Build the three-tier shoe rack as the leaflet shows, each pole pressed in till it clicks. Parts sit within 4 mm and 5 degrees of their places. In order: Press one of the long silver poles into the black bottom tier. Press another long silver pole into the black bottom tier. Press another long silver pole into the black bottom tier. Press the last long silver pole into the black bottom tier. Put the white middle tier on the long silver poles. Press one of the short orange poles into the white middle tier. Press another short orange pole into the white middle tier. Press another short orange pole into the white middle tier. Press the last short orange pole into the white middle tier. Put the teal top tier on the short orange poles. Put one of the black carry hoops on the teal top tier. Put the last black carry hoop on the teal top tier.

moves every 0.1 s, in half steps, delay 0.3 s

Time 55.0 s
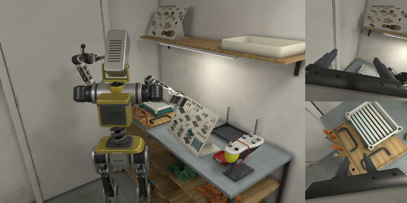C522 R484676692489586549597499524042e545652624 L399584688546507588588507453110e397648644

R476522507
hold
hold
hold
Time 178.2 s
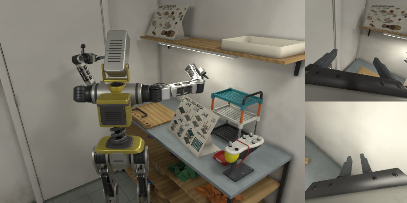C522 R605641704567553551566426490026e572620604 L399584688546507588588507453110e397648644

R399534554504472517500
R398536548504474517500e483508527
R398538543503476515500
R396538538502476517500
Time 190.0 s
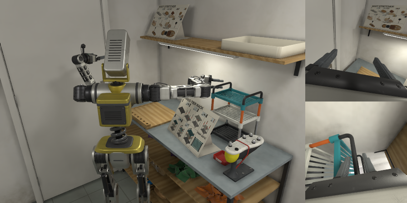C522 R625633646598505482504400494038e578621585 L399584688546507588588507453110e397648644

R469486573500468500500
R467484571500462500500
R455484564500460500500
R445480551500460500540
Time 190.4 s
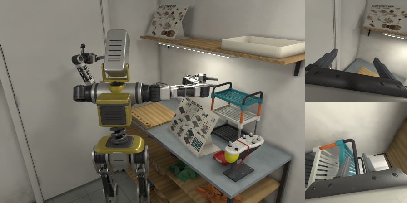C522 R616631654600505492505400495038e577621589 L399584688546507588588507453110e397648644

R434480536500460500540
R428482521500462500540
R429484511501464498534
R435484506501470498500
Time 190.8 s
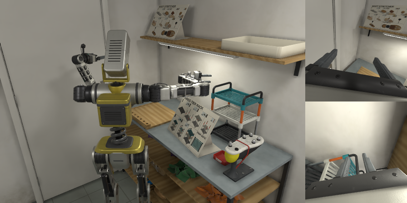C522 R605627669597505523506400496061e577620588 L399584688546507588588507453110e397648644

R446488500500478500500
R463492498500488500500
hold
R496500502
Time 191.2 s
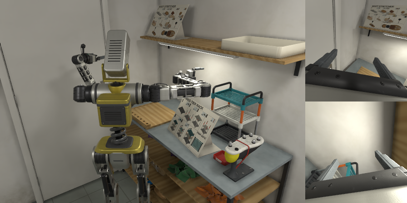C522 R591623671590504544506400497110e578620584 L399584688546507588588507453110e397648644

hold
hold
hold
hold
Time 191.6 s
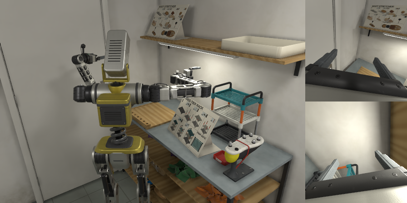C522 R586622671587504549506400498110e578620584 L399584688546507588588507453110e397648644

hold
hold
hold
hold
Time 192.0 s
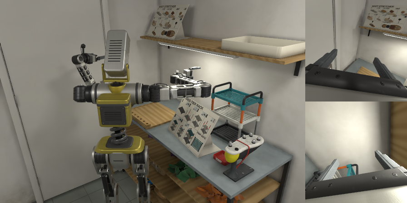C522 R586622671587504549506400498110e578620584 L399584688546507588588507453110e397648644

hold
hold
hold
hold
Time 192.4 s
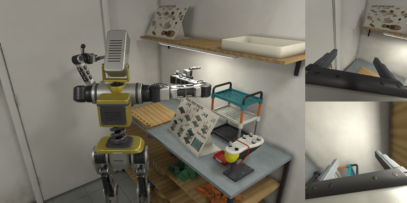C522 R586623671587504549506400498110e578620584 L399584688546507588588507453110e397648644

done
